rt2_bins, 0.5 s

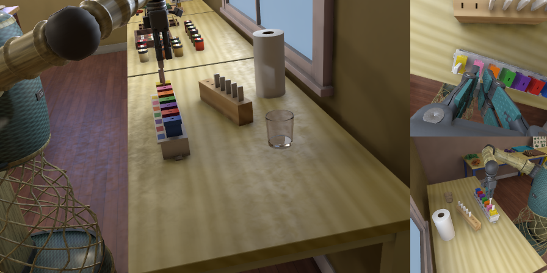R 645 9 227, 0 0 -100, 16 -99 0, 10. Camera 802 -1383 604, -3 89 -45, 99 -2 -11

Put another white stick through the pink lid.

0 128 128 118 128 128 128 239
